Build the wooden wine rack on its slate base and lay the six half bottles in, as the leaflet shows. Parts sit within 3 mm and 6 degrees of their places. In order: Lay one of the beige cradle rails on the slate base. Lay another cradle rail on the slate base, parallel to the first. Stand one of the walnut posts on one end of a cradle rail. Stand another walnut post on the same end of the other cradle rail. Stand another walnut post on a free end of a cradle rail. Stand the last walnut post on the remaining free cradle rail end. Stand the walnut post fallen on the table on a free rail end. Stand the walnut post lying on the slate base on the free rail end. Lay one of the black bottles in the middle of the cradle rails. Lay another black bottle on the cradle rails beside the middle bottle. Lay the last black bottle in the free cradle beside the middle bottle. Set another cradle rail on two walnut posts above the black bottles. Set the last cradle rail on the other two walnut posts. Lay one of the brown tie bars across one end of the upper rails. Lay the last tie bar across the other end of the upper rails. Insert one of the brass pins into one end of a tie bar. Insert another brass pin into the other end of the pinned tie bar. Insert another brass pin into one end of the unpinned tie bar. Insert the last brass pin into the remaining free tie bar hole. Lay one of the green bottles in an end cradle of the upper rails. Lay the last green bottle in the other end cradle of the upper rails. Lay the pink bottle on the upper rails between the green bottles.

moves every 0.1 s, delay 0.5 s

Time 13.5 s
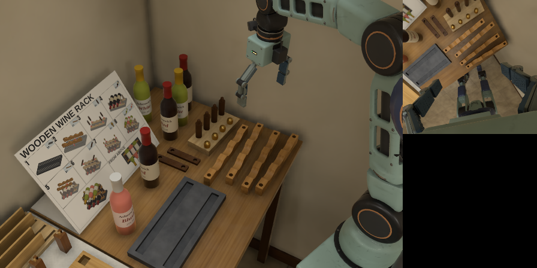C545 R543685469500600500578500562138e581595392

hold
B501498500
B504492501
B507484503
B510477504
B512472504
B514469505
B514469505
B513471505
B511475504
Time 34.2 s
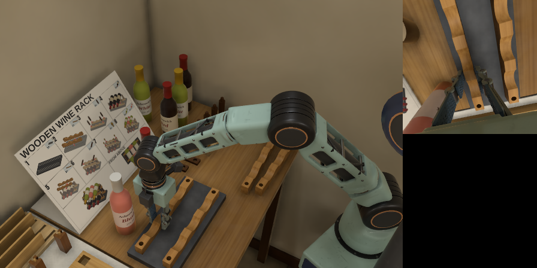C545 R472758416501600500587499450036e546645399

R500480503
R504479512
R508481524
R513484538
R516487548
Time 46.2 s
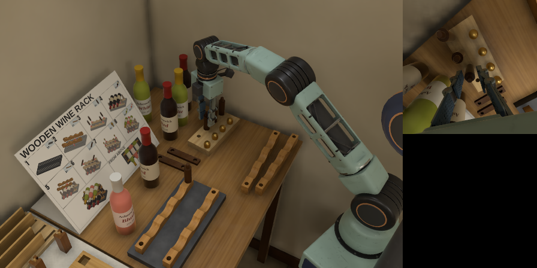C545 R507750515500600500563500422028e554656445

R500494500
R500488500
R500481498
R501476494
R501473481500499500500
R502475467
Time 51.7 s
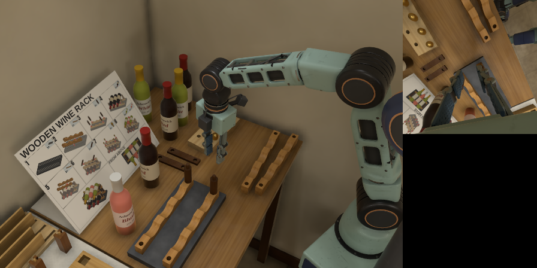C545 R512727459500600500569500427036e577626410

R503505559501503500500
R503506559
R502507558500502500500
R502509552
R502512542501501501500
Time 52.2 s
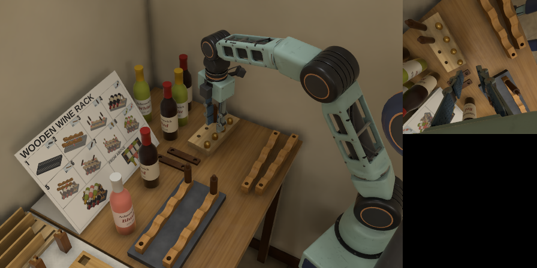C545 R513728492501600499566499425036e565636425

R501512529
R500511516
R499508506
R499503501501501500500
hold
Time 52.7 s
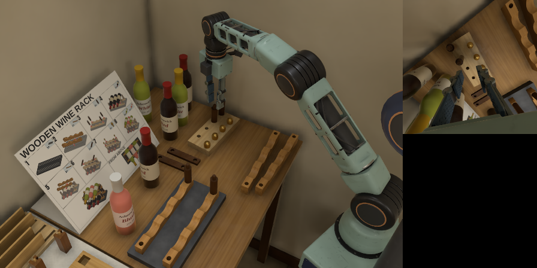C545 R515733521501600499563498423036e559653446

hold
hold
R500503500
R500509500
R500518500500499501500
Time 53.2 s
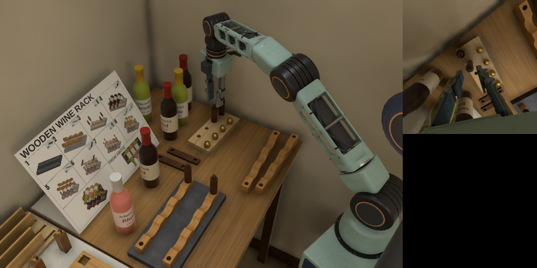C545 R514737525501600500562499422036e558657450

R499524500
R500524500
R500519500
R500513500
R500508500
R500504500
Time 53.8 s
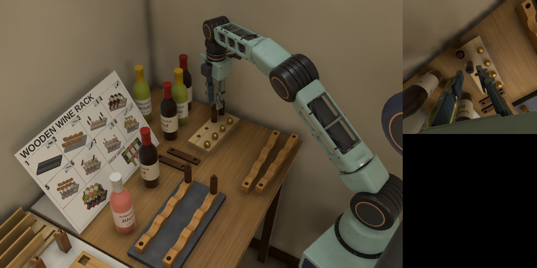C545 R514742525500600500563500422036e557658450

hold
R500500500
hold
R500500500500500500477
hold
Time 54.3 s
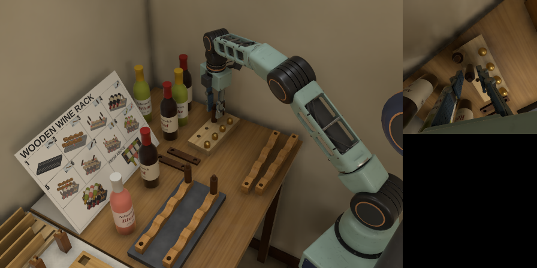C545 R514750525500600500563500422036e556659451

hold
hold
hold
hold
R500499500
R500495500
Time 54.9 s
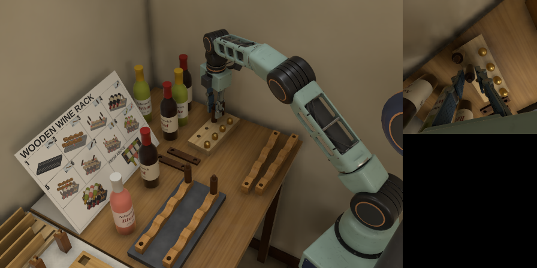C545 R514750525500600500563500422022e556659451

R500488500
R500480499
R499473497
R495464489500498500500
R491460479
R486462466500497500500
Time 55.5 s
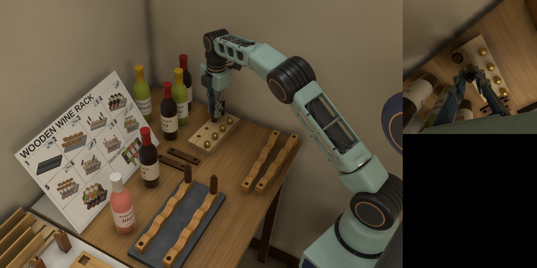C545 R514749525500600500563500422021e557659450

R482469456499496499500
R478477448499496499500
R477486445499497500500
R477492445500496500500
R476494445500496500500
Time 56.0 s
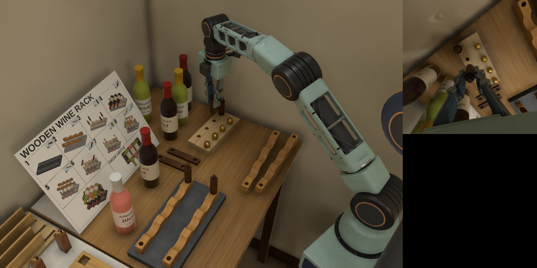C545 R511729516499600500565501424021e559650443

R475496444499496500500
R476496445499495500500
R475496443499495500500
R476497444499495500500
R476497444500495500500
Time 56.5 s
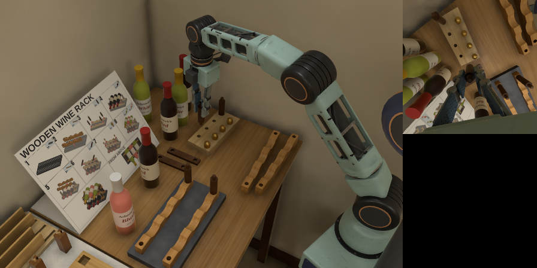C545 R500722489500600500571501429021e560638424

R475497443500495500500
R476496443499496500500
R476496445499496500500
R476497444499495500500
R476500444500496500500
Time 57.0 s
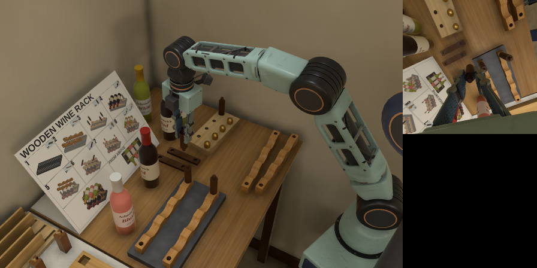C545 R485719455500600500577500437021e560635411

R475505444500496500500
R476510446499496501500
R478520449499496501500
R482528456500497500500
R487534470500497500500
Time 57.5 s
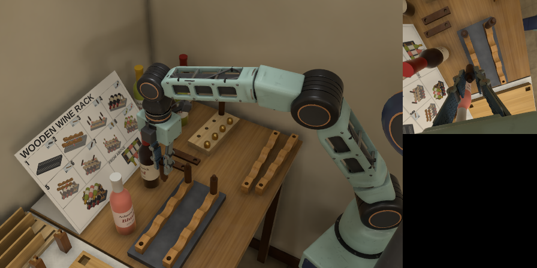C545 R473718427500600500582500443021e556636401

R492534483
R497526493499499501500
R499517498
R500507500
hold
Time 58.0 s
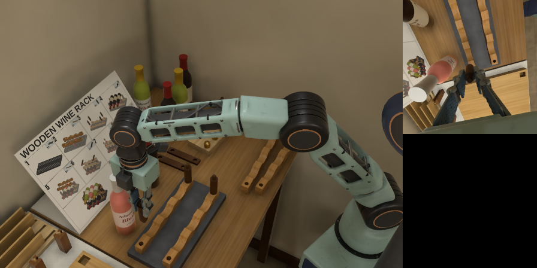C545 R462730399501600500586499449021e547644392

hold
hold
hold
R500504501
R500508502
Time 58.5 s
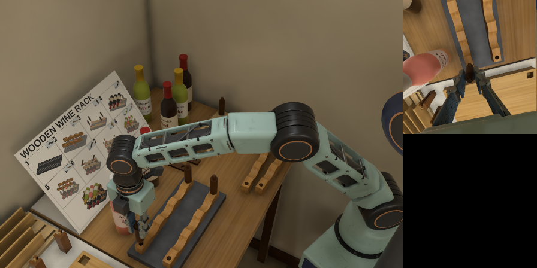C545 R461738397500600499586500450021e546645391

R500511501
R500511500
R500509500
R500507501
R500505500
R500504500
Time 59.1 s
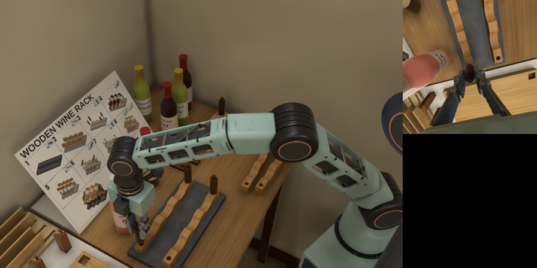C545 R461741397500600499586500450021e545646392

hold
hold
hold
R500501500
hold
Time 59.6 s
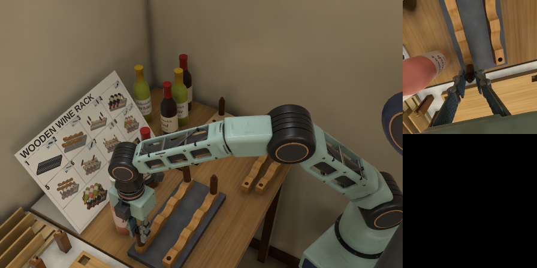C545 R461745397500600499586499450022e544647392

hold
hold
hold
hold
hold
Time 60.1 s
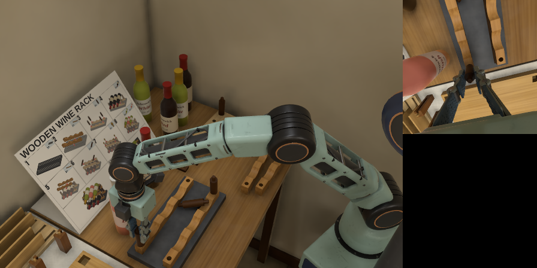C545 R461745397500600499586500450021e544647391

R500501500500500499514
hold
hold
hold
hold
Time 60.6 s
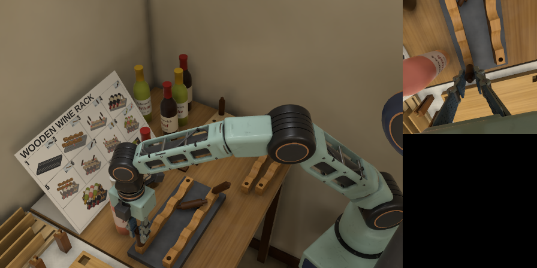C545 R461745397500600499586500450021e544647391

R500495500
R500490500
R500484500
R500480501
R503479506
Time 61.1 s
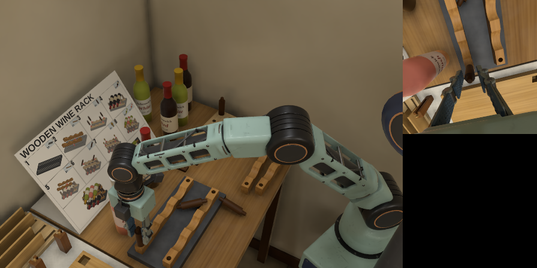C545 R461745397501600499586499450036e544647392

R506479514501501500500
R512483528
R518488541501502500500
R522493551501503500500
R524495555502503500500
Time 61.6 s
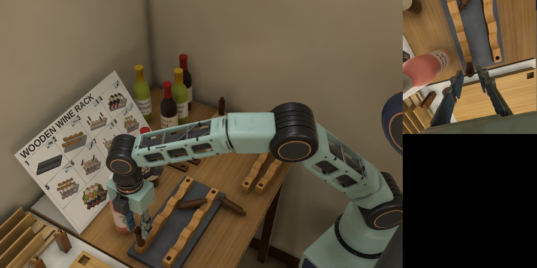C545 R461736398501600500586499450036e546645392

R525496558502504499500
R525497558502504499500
R525497558502504499500
R525497557503505498500
R525496557503505498500
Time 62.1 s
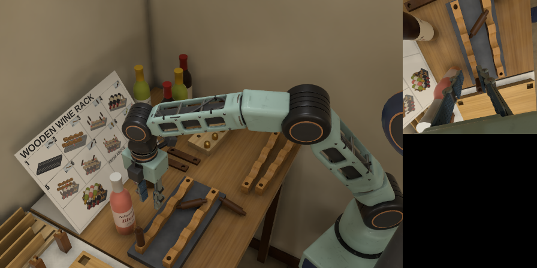C545 R471730421500600502584501446036e554638399

R524496557502505499500
R525496558502505499500
R525497557503505498500
R524497556503505498500
R524497557502505498500
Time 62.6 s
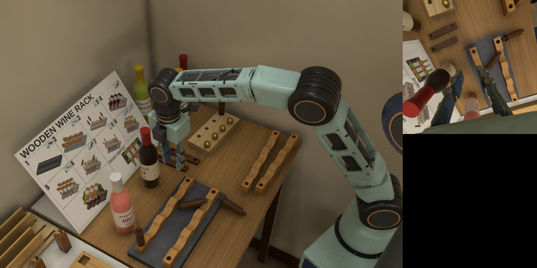C545 R484728453503600506579501439036e558636409

R525496557502505497500
R525497558502505497500
R525498557502505498500
R525500556502505498500
R524503556502504498500
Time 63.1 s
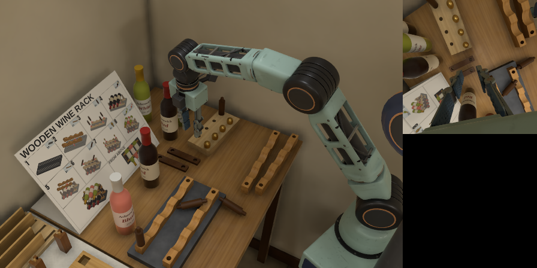C545 R499726488507599509572501431036e558639421

R523508556501504498500
R520515546501503498500
R515521536501503499500
R508520520
R504516509
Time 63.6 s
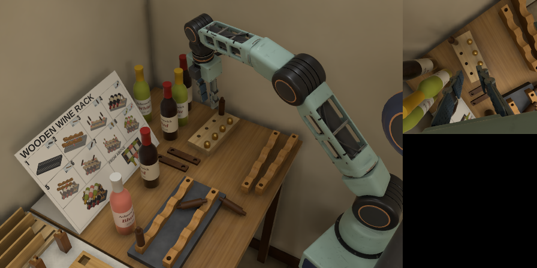C545 R512726519512599510566500425036e556650439

R500508502
R499503500501500499500
hold
hold
R502504500
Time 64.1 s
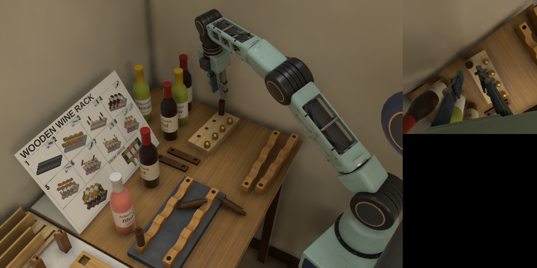C545 R518735533513599510563499422036e555661451

R503510501500500501500
R503518502
R504523502500501501500
R504524502
R503520502
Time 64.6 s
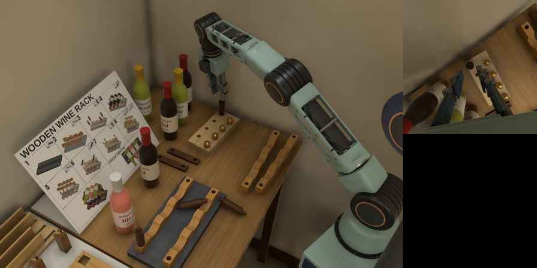C545 R519737533514598511563499422036e555661451

R502515502
R501509501
R500504500
hold
hold
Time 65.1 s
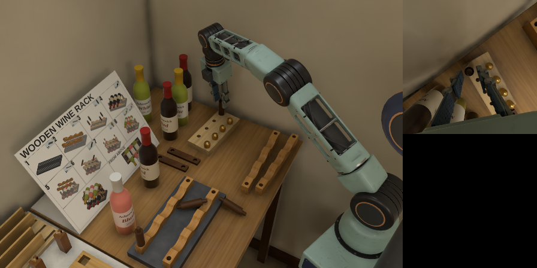C545 R520748534513599511562500422036e555662452

R500499500
hold
hold
R500500500500500500477
hold
hold
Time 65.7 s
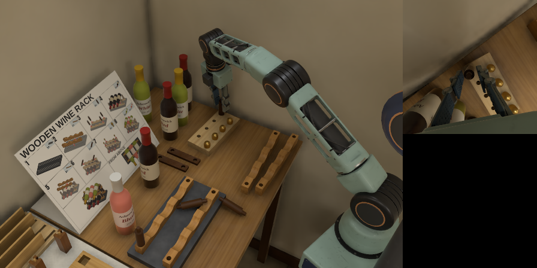C545 R521750534513599511562500422036e554663452

hold
hold
hold
R500497500
R500492500
R500484499
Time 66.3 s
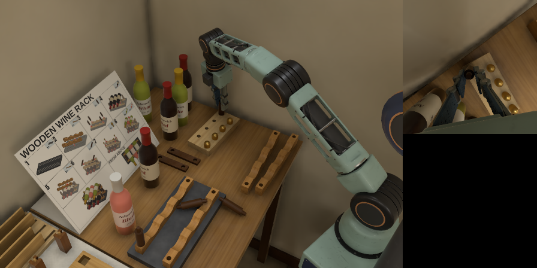C545 R521750534513599511562500422022e554663452

R500478497500499500500
R497474488500498500500
R493473474500497500500
R489477460500496500500
R486484449500495500500
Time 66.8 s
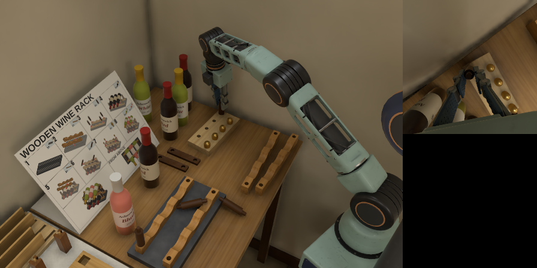C545 R521748534513599511562500422021e555662452

R485490443500494499500
R484494440499493499500
R484498441499493500500
R483500441499493500500
R483500440499493500500
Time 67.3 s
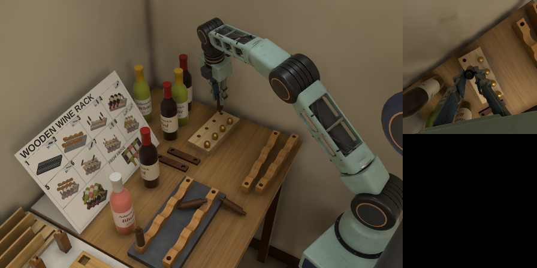C545 R517735521512599512567501426021e557648438

R483500441499492499500
R484501441499492499500
R483501440499492500500
R483500441499492500500
R484500441499492500500
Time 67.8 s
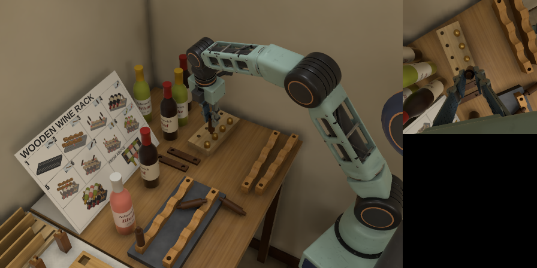C545 R508733488510598514576501435021e561635418

R484501442499492500500
R483501441500492500500
R483500440500492500500e499500478
R484500441499492500500
R484501441499493500500
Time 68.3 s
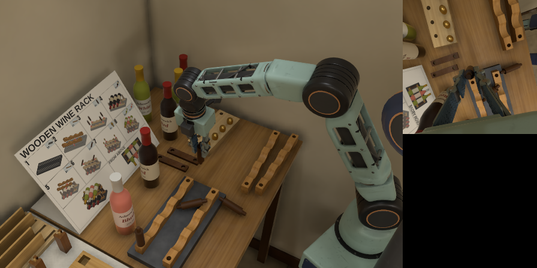C545 R499733452508599515586501449021e566630405

R483501441500493500500
R483501441500493500500
R484501443500494500500
R485504447499495500500
R488507456499496500500
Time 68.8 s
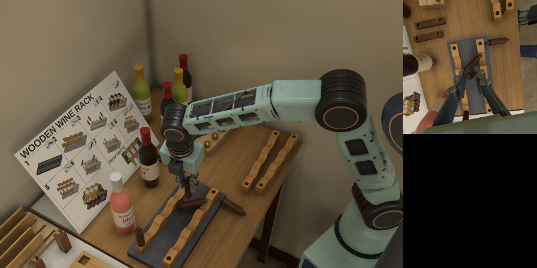C545 R490733419506598516593500463021e566630394

R491510468499497500500
R495511483
R498509494
hold
hold
